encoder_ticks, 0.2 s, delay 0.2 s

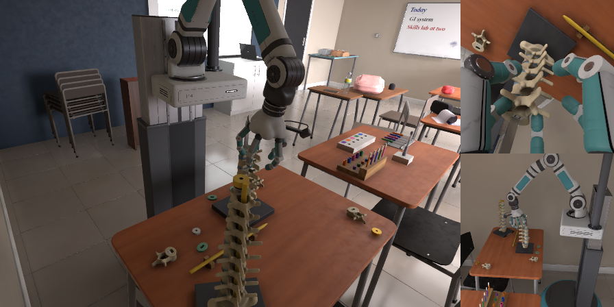R joints 0 30 111 0 53 104, 500 -3 224, -23 -1 -97, -24 -97 6, 70, tips 0 -43 147, 41 -13 146, 25 35 147, -26 35 147, -41 -13 146. Torso joints 764. Base. Camera 1011 -488 574, -72 54 -44, 58 81 5
2052,2390,3308,2042,2647,3233,70,0,-43,147,41,-13,146,25,35,147,-26,35,147,-41,-13,146,764,0,0,2048

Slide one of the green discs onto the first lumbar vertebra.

2051,2371,3307,2043,2666,3233,70,0,-43,147,40,-13,147,25,35,147,-26,35,147,-41,-13,146,764,0,0,2048
